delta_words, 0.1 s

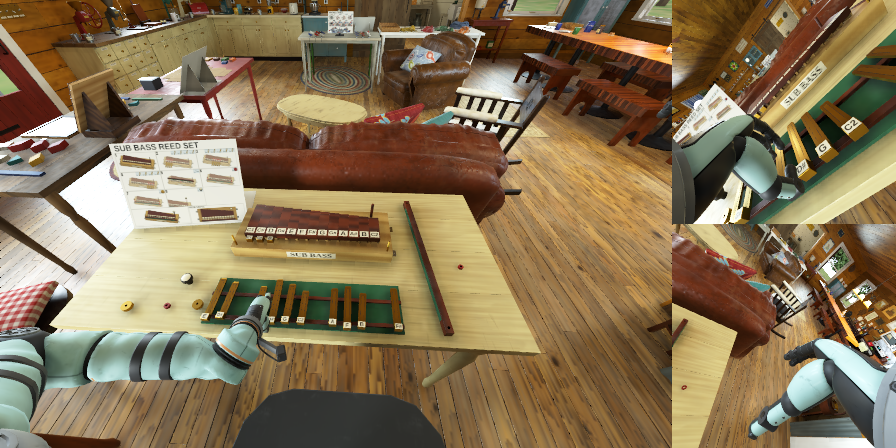R 476 141 323, 0 100 0, 53 0 85, 81, tips 13 -10 103, 18 89 104, 3 90 105. L -176 600 248, -1 98 22, 5 22 -97, 15, tips 14 -20 90, 14 -57 91, 5 -37 62. Base. Camera 1450, 0 72 69, 100 0 0

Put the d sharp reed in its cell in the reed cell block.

R right 0 L left 1 down 2 near 2 tipaway 0i500499500m500500500 B500500500
